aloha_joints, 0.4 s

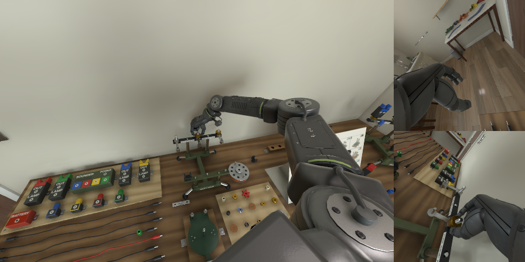R joints 80 56 -99 71 122 -48 -58, 581 -313 1021, -1 -1 -100, 55 84 -1, 14, tips 12 20 105, 13 57 106, 5 37 62, -8 34 55, -18 32 50. L joints 107 71 -125 61 66 -74 91, 469 685 1109, -1 0 -100, 8 -100 0, 44, tips 12 -11 105, 20 -67 105, 6 -68 105, -8 -34 55, -18 -33 50. Torso joints 867. Base. Head -30 43. Camera 126 -41 1542, 63 -37 -68, -51 -86 0
[1.873, 1.239, -2.183, 1.063, 1.150, -1.297, 1.586, 0.55, 0.012, -0.011, 0.105, 0.020, -0.067, 0.105, 0.006, -0.068, 0.105, -0.008, -0.034, 0.055, -0.018, -0.033, 0.050, 1.397, 0.978, -1.724, 1.247, 2.129, -0.830, -1.007, 0.18, 0.012, 0.020, 0.105, 0.013, 0.057, 0.106, 0.005, 0.037, 0.062, -0.008, 0.034, 0.055, -0.018, 0.032, 0.050, 0.867, 0.000, 0.000, 0.000, -0.531, 0.752]

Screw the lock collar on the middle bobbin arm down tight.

[1.877, 1.239, -2.182, 1.063, 1.150, -1.302, 1.584, 0.55, 0.012, -0.011, 0.105, 0.020, -0.067, 0.105, 0.006, -0.068, 0.105, -0.008, -0.034, 0.055, -0.018, -0.033, 0.050, 1.644, 1.041, -2.082, 1.601, 1.258, -0.522, 0.521, 0.00, 0.014, 0.038, 0.100, 0.015, 0.039, 0.100, 0.005, 0.037, 0.058, -0.008, 0.034, 0.052, -0.017, 0.033, 0.047, 0.865, 0.000, 0.000, 0.000, -0.530, 0.752]
